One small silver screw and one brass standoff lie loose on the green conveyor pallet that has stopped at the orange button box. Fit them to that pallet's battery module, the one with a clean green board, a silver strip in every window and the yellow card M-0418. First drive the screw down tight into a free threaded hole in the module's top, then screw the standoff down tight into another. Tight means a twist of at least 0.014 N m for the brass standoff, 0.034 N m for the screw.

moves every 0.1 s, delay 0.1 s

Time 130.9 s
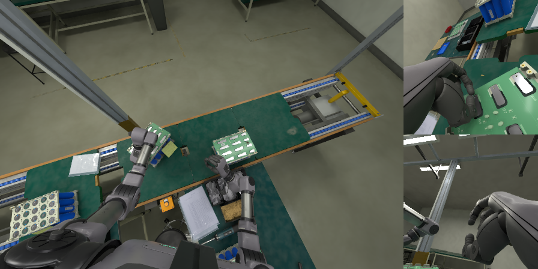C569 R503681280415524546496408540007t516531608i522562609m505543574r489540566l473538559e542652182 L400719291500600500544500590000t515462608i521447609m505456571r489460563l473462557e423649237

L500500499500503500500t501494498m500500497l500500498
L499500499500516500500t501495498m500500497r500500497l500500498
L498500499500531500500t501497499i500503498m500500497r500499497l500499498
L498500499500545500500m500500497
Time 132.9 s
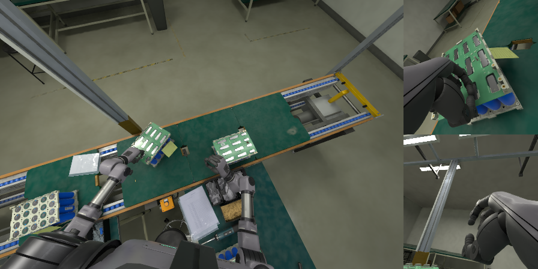C569 R503681280415524546496408540007t516531608i522562609m505543574r489540566l473538559e542652182 L399719293499600500457500410000t516462608i521447609m505455563r488457556l472460551e386634199

L500500501499547499500
L501500501499553499500
L501500501500557498500
L501500501499558498500
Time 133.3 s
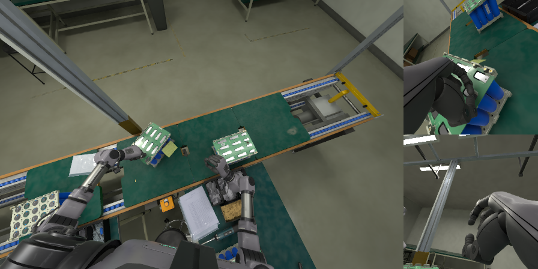C569 R503681280415524546496408540007t516531608i522562609m505543574r489540566l473538559e542652182 L399719293499600500409499458000t515462608i521447609m505455563r488457556l472460551e380630213

L502500501499559499500
L502500500499559500500
L502500499499558500500
L501500499499557500500
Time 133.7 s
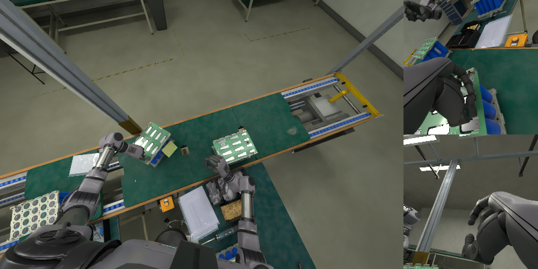C569 R503681280415524546496408540007t516531608i522562609m505543574r489540566l473538559e542652182 L400719292500600501407499537000t515461608i521447609m505455563r488457556l472460551e390637231

L501500499499555500500
L501500499499548500500
L501500499499534500500t501497499i500503499
L501500499499517501500t500500499i500500499
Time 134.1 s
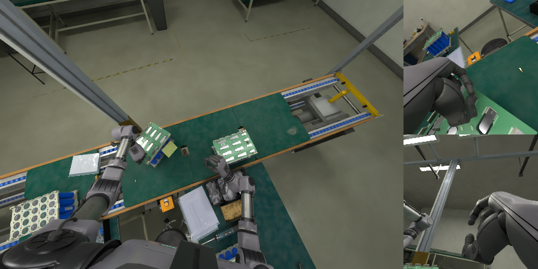C569 R503681280415524546496408540007t516531608i522562609m505543574r489540566l473538559e542652182 L400719292501600501454500589000t515461608i521447609m505455563r488457556l472460551e406642243

Lt500501500i500499500
hold
Lt500501500i500498500
Lt500502500i500498500
Lt500503500i500497500
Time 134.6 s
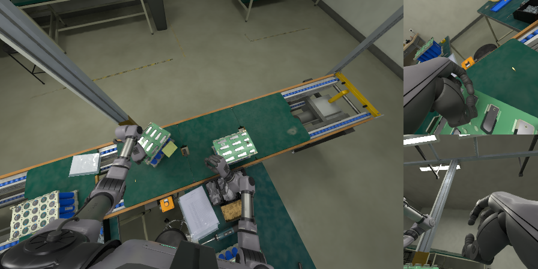C569 R503681280415524546496408540007t516531608i522562609m505543574r489540566l473538559e542652182 L400719292500600500462500593000t515463608i521446609m505455563r488457556l472460551e410643244

Lt500501500m500501504r500501503l500501503
L500500501500492500500t500501500m500500506r500501505l500501504
L500500501500477500500i500499500m500500506r500501505l500501504
L498500501500461500500m500500506r500501505l500501504
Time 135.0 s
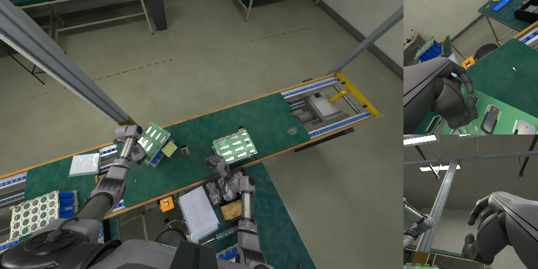C569 R503681280415524546496408540007t516531608i522562609m505543574r489540566l473538559e542652182 L400719292500600500459500591000t515465608i522443609m505456566r488458558l472461554e409643244

L498500502500450500500m500501505r500501505l500501504
L499500502500444499500m500501504r500501504l500501503
L499499502501443499500r500501503l500501502
L498499501501443499500
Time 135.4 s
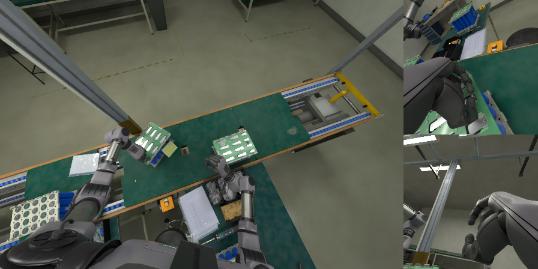C569 R503681280415524546496408540007t516531608i522562609m505543574r489540566l473538559e542652182 L400720293499600500412499548000t515465608i522443609m505457573r489459565l473462558e396639237

L498500500501442499500
L498500500501441499500
L499500500501441499500
L499500500501445500500
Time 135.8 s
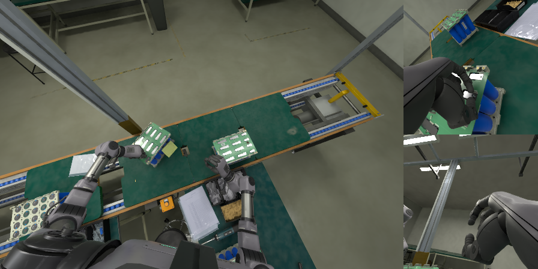C569 R503681280414524546496408540007t516531608i522562609m505543574r489540566l473538559e542652182 L399720293499600499405499470000t515465608i522443609m505457574r489460566l473463559e382632219

L499500499501451500500
L499499499502453500500
L499499499502455500500
L500499500502456500500
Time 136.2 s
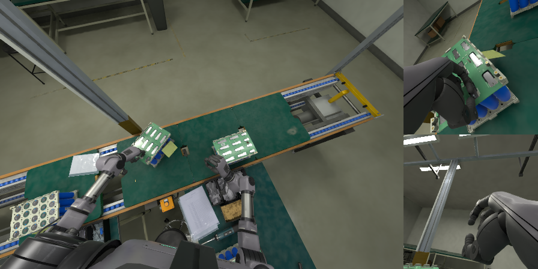C569 R503681280415524546496408540007t516531608i522562609m505543574r489540566l473538559e542652182 L398719293500600498449498414000t515465608i522443609m505457574r489460566l473463559e383632203

L501500499502455500500
L501500499501454501500
L500500498500452501500
L500500499501448501500
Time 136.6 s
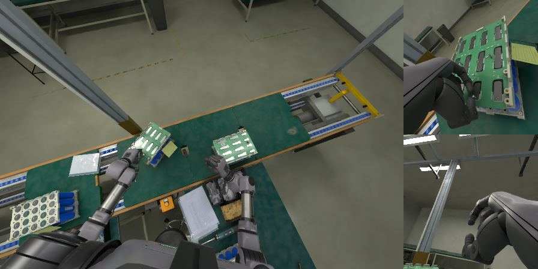C569 R503681280415524546496408540007t516531608i522562609m505543574r489540566l473538559e542652182 L398719292501600499509499400000t515465608i522443609m505457574r489460566l473463559e396639194

L500500498501444501500
L501500498500443501500
L501500499500443502500
L501499499500441502500
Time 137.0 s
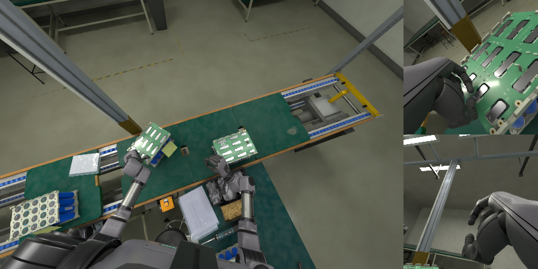C569 R503681280415524546496408540007t516531608i522562609m505543574r489540566l473538559e542652182 L398719291501600500575499434000t515465608i522443609m505457574r489460566l473463559e412647196

L502499499499441501500
L502499499499442500500
L503500500499442500500
L503500500499442501500
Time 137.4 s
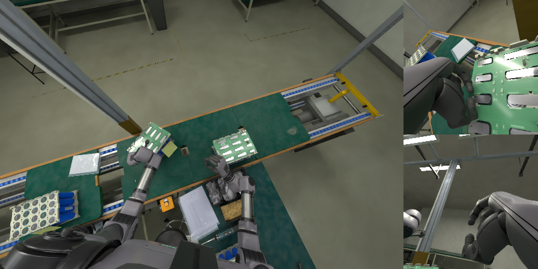C569 R503681280415524546496408540007t516531608i522562609m505543574r489540566l473538559e542652182 L398719291501600501600499509000t515465608i522443609m505457574r489460566l473463559e424652213

L502499500499442501500t501499500
L502498500498448500500t501495500i500504500
L501499500498456500500t500495500
L501499500499473500500i500504500
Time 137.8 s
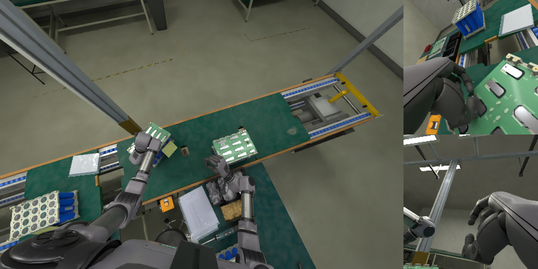C569 R503681280415524546496408540007t516531608i522562609m505543574r489540566l473538559e542652182 L399719291500600501564499577000t516464608i522443609m505457574r489460566l473463559e425650232

L500499500499489500500t500502500i500504500
Lt501500500i500501500
Lt501497498i500502498m500500499r500500499l500500499
L500500500m500500497r500500497l500500497
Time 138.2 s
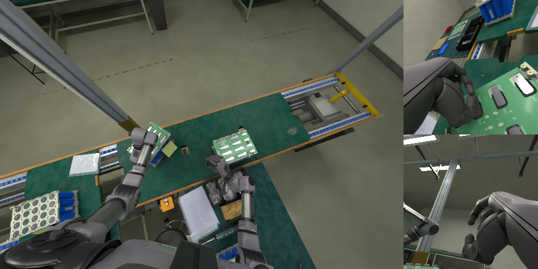C569 R503681280415524546496408540007t516531608i522562609m505543574r489540566l473538559e542652182 L399719291500600500543500590000t515463609i521448609m505457574r489460566l473463559e423649237

Li500501499
L500500500500502500500i500502499m500500497r500500497
L499500499500514500500m500500497r500500497l500499498
L499500499500530500500m500500497
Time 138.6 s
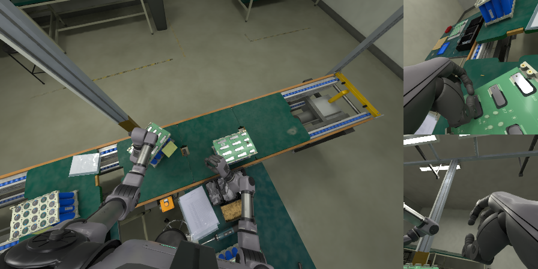C569 R503681280415524546496408540007t516531608i522562609m505543574r489540566l473538559e542652182 L400719291500600500544500590000t515462608i521447609m505457571r489460563l473463556e423649237

L498500499500544500500
L498501499500553500500t501496499i500503499m500499498r500499498l500499499
L498501499500557500500t501495498m500499498l500499498
L497500499500557500500i500503498m500500497r500499498
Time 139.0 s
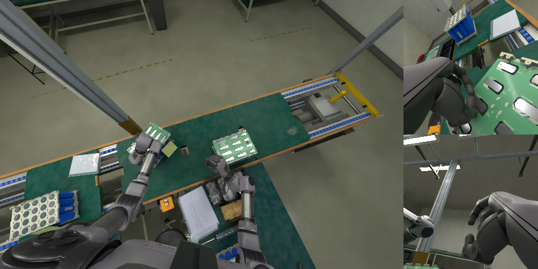C569 R503681280415524546496408540007t516531608i522562609m505543574r489540566l473538559e542652182 L399719291500600500585500553000t515462608i521448609m505456568r489459560l473461555e426651225

L497500500501558500500t501494497i500504497m500500497r500499498l500499498
L497501501501558500500t500493497i500505497r500499498l500499498
L497500501501558500500m500499498r500499498
L497500501501557500500r500499498
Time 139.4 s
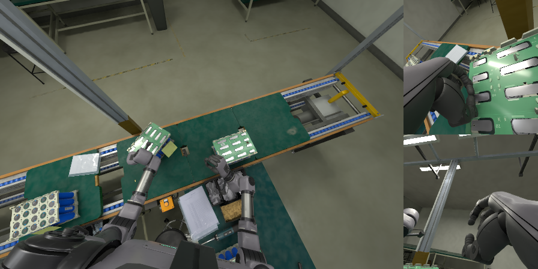C569 R503681280415524546496408540007t516531608i522562609m505543574r489540566l473538559e542652182 L398719291500600499597499475000t516462608i521448609m505456564r488458558l472460552e421651206

L498500501501559500500l500500499
L498501501501559500500
L498501502501555500500
L498500502500551499500
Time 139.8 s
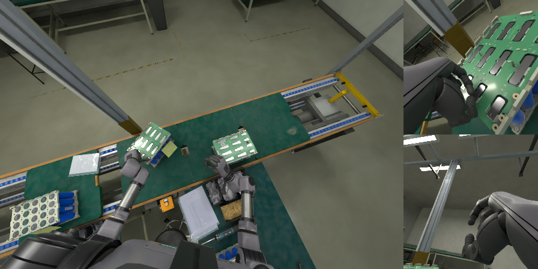C569 R503681280415524546496408540007t516531608i522562609m505543574r489540566l473538559e542652182 L398719292500600499549500413000t516462608i521448609m505455563r488457556l472460551e407644194

L499500502500548499500
L498500502500547499500
L499501502500545500500
L499501502500545500500
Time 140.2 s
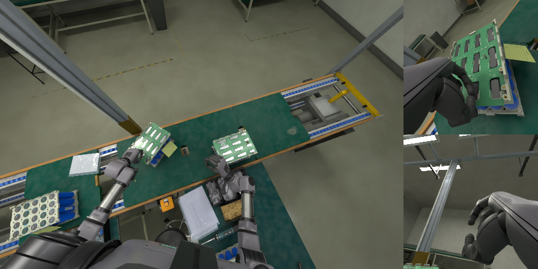C569 R503681280415524546496408540007t516531608i522562609m505543574r489540566l473538559e542652182 L399719292500600499482499402000t516462608i521448609m505455563r488457556l472460551e391636196

L500501501500544499500
L500501501500547499500
L500500501499551499500
L501500502499556499500
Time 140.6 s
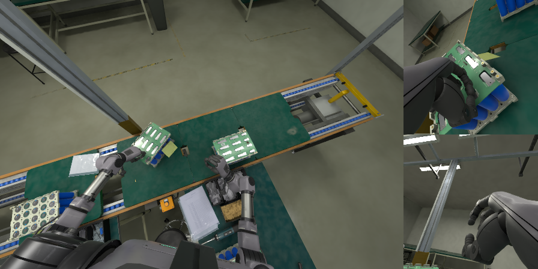C569 R503681280415524546496408540007t516531608i522562609m505543574r489540566l473538559e542652182 L399720293499600500428499431000t516462608i521447609m505455563r488457556l472460551e380630208

L501500501499558499500
L502500501500559499500
L502500500499558499500
L502500500499557499500
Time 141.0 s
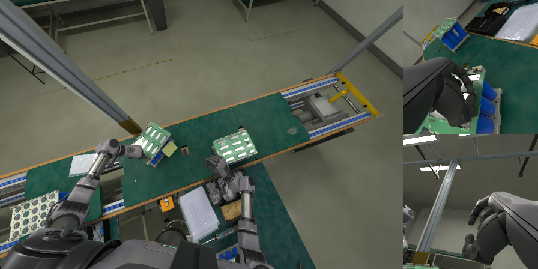C569 R503681280415524546496408540007t516531608i522562609m505543574r489540566l473538559e542652182 L399719292499600501400499504000t516461608i521447609m505455563r488457556l472460551e386635226

L501500499499557500500
L501500499499555500500
L501500499499550501500
L501500499499538501500t501496498i500504498
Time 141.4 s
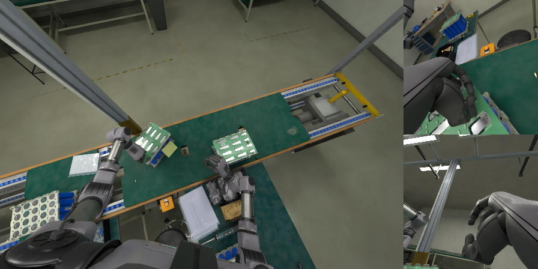C569 R503681280415524546496408540007t516531608i522562609m505543574r489540566l473538559e542652182 L400719292500600501433500574000t515461608i521447609m505455563r488457556l472460551e402641241

L501500499499520501500t500499500i500501500
Lt500501500i500499500
L501500500499501500500
Lt500502500i500498500
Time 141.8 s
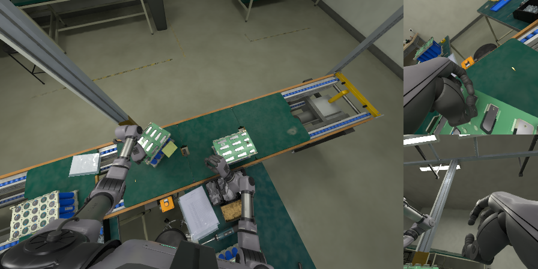C569 R503681280415524546496408540007t516531608i522562609m505543574r489540566l473538559e542652182 L400719292500600500462500593000t515462609i521447609m505455563r488457556l472460551e410643244

Li500498500
Lt500502500i500497500m500501504r500501503l500501503
Li500497500m500501507r500502506l501502505
Lm500502507r500503507l501502506
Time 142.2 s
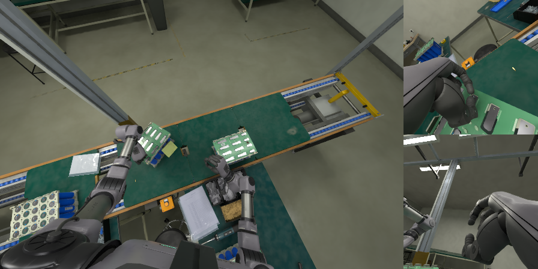C569 R503681280415524546496408540007t516531608i522562609m505543574r489540566l473538559e542652182 L400719292500600500462500593000t515464608i522444609m505455564r488457556l472460551e410643244

Lm500500506r500502506l500501505
L499500500500494500500m500500504r500501504l500500504
L499500501500480500500m500500503r500500503l500500502
L499500501500464500500m500500502
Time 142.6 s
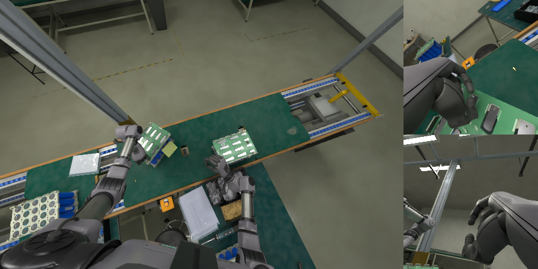C569 R503681280415524546496408540007t516531608i522562609m505543574r489540566l473538559e542652182 L400719292500600500460500592000t515464608i522442609m505457572r489460564l473462558e409643244

L499500502501452500500
L499500501501445500500
L499500501500443499500
L499500501500442499500l500500501
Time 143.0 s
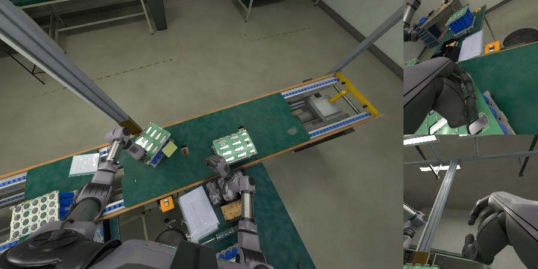C569 R503681280415524546496408540007t516531608i522562609m505543574r489540566l473538559e542652182 L400720292499600500415499552000t515465608i522442609m505457574r489460566l473462559e397639237

L498499502501442499500
L498499501501442499500
L498500500501442499500
L499501500501443500500
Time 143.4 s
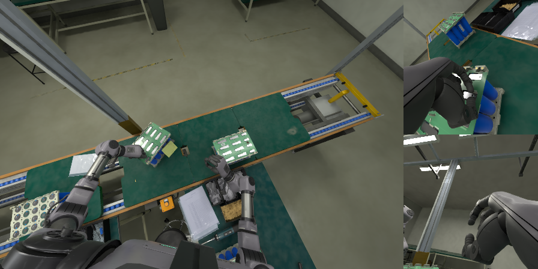C569 R503681280414524546496408540007t516531608i522562609m505543574r489540566l473538559e542652182 L399720293499600499403499474000t515465608i522442609m505457574r489460566l473462560e383632220

L499500499502449500500
L500499500502454500500
L499499499502456500500
L500500500502455500500
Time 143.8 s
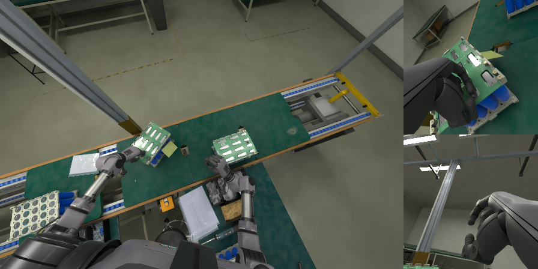C569 R503681280415524546496408540007t516531608i522562609m505543574r489540566l473538559e542652182 L398720293500600498446499416000t515465608i522442609m505457574r489460566l473462560e382631203

L500500499502455500500
L501500499501455501500
L500500498501453501500
L500500499501449501500
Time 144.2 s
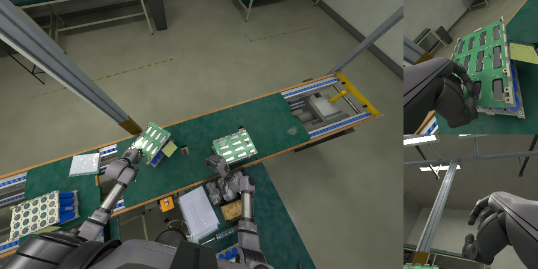C569 R503681280415524546496408540007t516531608i522562609m505543574r489540566l473538559e542652182 L398720292501600499506499400000t515465608i522442609m505457574r489460566l473462560e396639194

L500500499500445501500
L501499499500443501500
L501499499500443502500
L502499499500441502500
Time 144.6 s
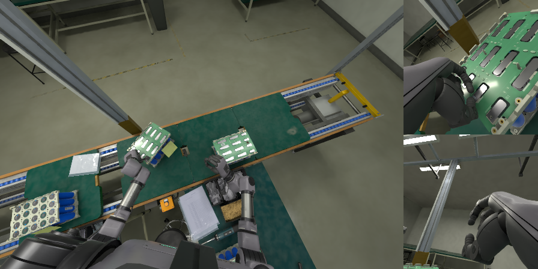C569 R503681280415524546496408540007t516531608i522562609m505543574r489540566l473538559e542652182 L398720291501600500572499430000t515465608i522442609m505457574r489460566l473462560e412646196

L502500499500441501500
L502500499499442501500
L502499499499443501500
L503499500499441500500t501500500
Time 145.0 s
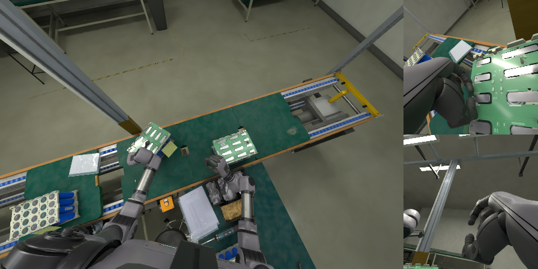C569 R503681280415524546496408540007t516531608i522562609m505543574r489540566l473538559e542652182 L398720291501600501600499505001t515465608i522442609m505457574r489460566l473462560e424652212

L503499501499441500500
L502499501498447500500
L502499501498454500500
L501499500499469500500
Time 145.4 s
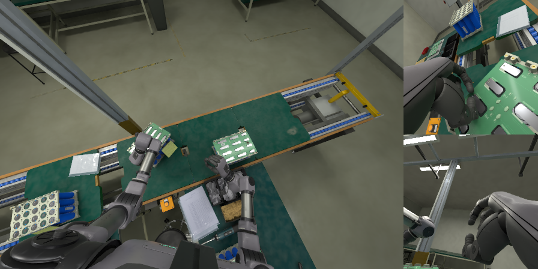C569 R503681280415524546496408540007t516531608i522562609m505543574r489540566l473538559e542652182 L399720291500600501567499574001t516465608i522442609m505457574r489460566l473462560e425650231

L500499500499486500500
hold
hold
hold
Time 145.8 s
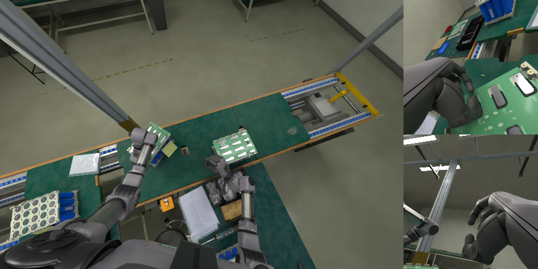C569 R503681280415524546496408540007t516531608i522562609m505543574r489540566l473538559e542652182 L400720291500600500543500590001t516465608i522442609m505457574r489460566l473462560e423649237

Lt500496500i500504500
Lt500495500i500505500
hold
Lt500501500i500505500
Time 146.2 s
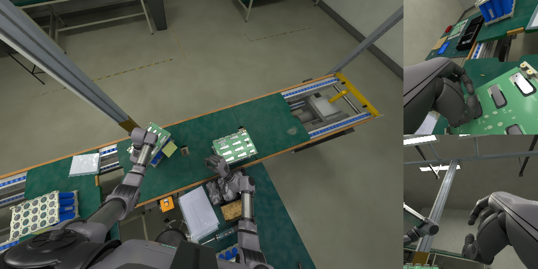C569 R503681280415524546496408540007t516531608i522562609m505543574r489540566l473538559e542652182 L400719291500600500543500590000t516462609i521446609m505457574r489460566l473462560e423649237

Lt500499499i500501499l500500499
Lt501496497i500503497m500500498r500500498l500500498
Lt501496498i500502498m500500497r500500497l500500497
Lt501495498i500503498m500500497
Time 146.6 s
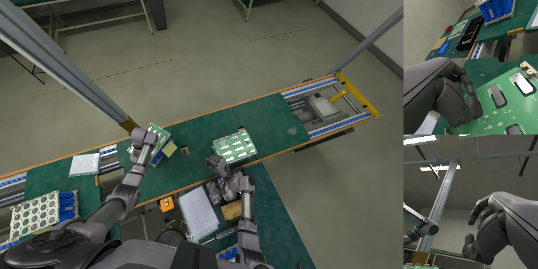C569 R503681280415524546496408540007t516531608i522562609m505543574r489540566l473538559e542652182 L400720291500600500543500590000t515462608i521447609m505457573r489460565l473462558e423649237

Li500504498m500500497r500500497l500500498
Lt501494498i500505497m500500497r500500497l500500498
L500500499500501500500t501496499i500503498m500500497l500500498
L499500499500512500500t501497499m500500497r500499498l500500498
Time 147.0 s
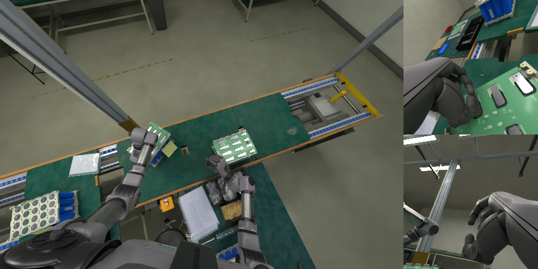C569 R503681280415524546496408540007t516531608i522562609m505543574r489540566l473538559e542652182 L400719291500600500543500590000t515462608i521447609m505456569r489460561l473462556e423649237

L499500499500527500500l500499498
L498500499500541500500r500499499
L497500499500551500500t500496498m500499499r500499499
L497500499500557500500t500495498i500504498m500499499r500499498l500499499
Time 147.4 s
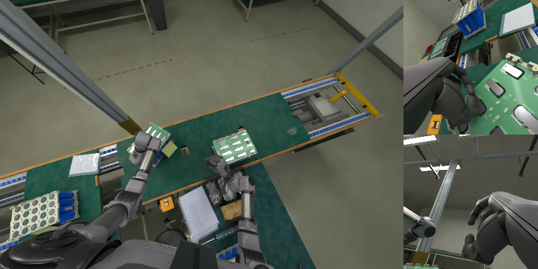C569 R503681280415524546496408540007t516531608i522562609m505543574r489540566l473538559e542652182 L399720291500600500576500565000t516462608i521447609m505456567r488459559l473461553e425650231

L497500500501558500500i500504497m500499498
L497501500501558500500t501493497i500505497m500500498r500499498l500499498
L497501500501558501500m500500498r500499498
L497501501501558501500m500500498
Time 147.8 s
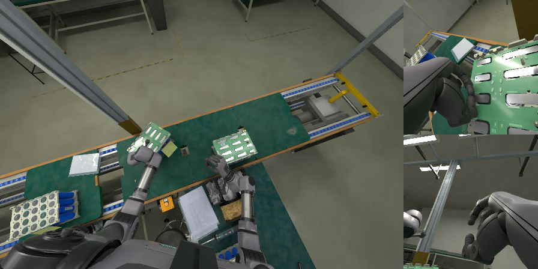C569 R503681280415524546496408540007t516531608i522562609m505543574r489540566l473538559e542652182 L398720291501600499599499489000t516463608i521448609m505455564r488458557l472460552e424652211

L497501501501558500500
L498501501500558500500
L498500502500559500500
L498500502501556499500
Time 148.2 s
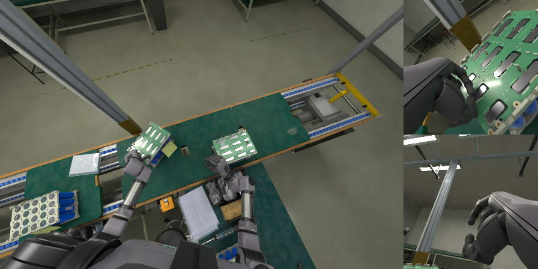C569 R503681280415524546496408540007t516531608i522562609m505543574r489540566l473538559e542652182 L398720292499600499561500421000t516463608i521448609m505455563r488457556l472460551e412646196

L499500502501552499500
L499500502501549499500
L499500502500546499500
L499501502500544499500
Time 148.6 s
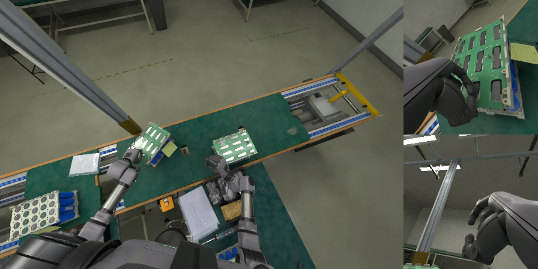C569 R503681280415524546496408540007t516531608i522562609m505543574r489540566l473538559e542652182 L398720292500600500493500400000t516463608i521448609m505455563r488457556l472460551e395638194

L499501502500545500500
L500501501500545500500
L500501501500547499500
L501500501499550499500
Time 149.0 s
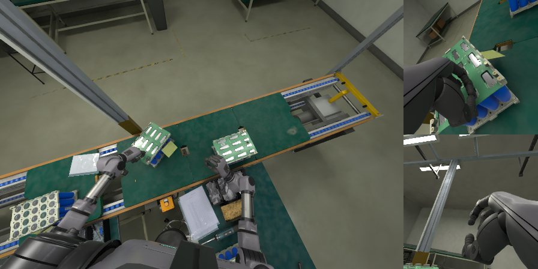C569 R503681280415524546496408540007t516531608i522562609m505543574r489540566l473538559e542652182 L399720293499600500436499423000t516462608i521447609m505455563r488457556l472460551e382631203

L501500501500555499500
L502500501500558499500
L502500501500559499500
L502500500499559499500
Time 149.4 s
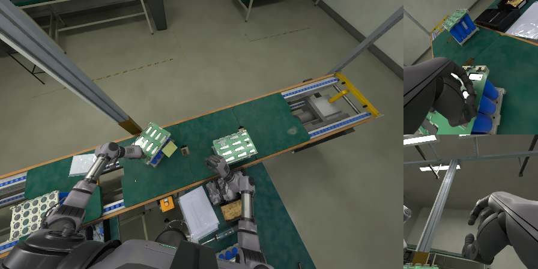C569 R503681280415524546496408540007t516531608i522562609m505543574r489540566l473538559e542652182 L399720293499600501401499489000t516462608i521447609m505455563r488457556l472460551e383632220

L502500500499559500500
L501500499499559500500
L501500499499556500500
L501500499499551500500
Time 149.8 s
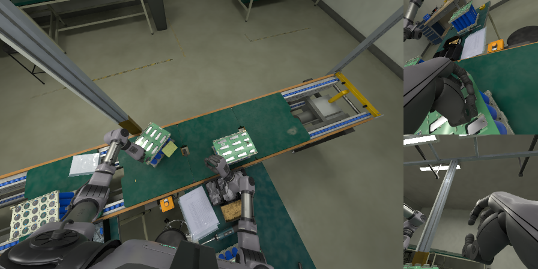C569 R503681280415524546496408540007t516531608i522562609m505543574r489540566l473538559e542652182 L400720292500600501423500564000t516461608i521447609m505455563r488457556l472460551e397639237

L501500499499541501500t500496498i499505498
L501500499499524501500t500499499i500501499
Lt500501500i500499500
hold
